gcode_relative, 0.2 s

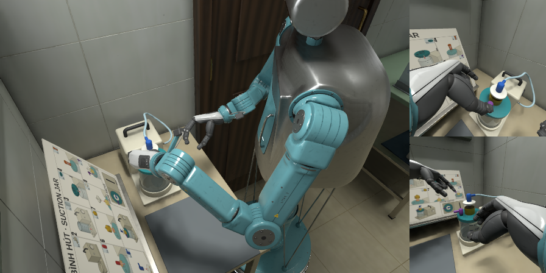R 369 54 967, 31 68 -67, 95 -19 25, 30, tips 15 24 125, 21 70 125, 4 69 125. L 489 182 1029, 9 -70 -71, -99 -13 0, 50, tips 15 -2 124, 15 -91 126, 6 -43 74. Base. Camera 253 738 1687, 8 -71 -70, -99 -12 1

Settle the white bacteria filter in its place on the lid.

M2
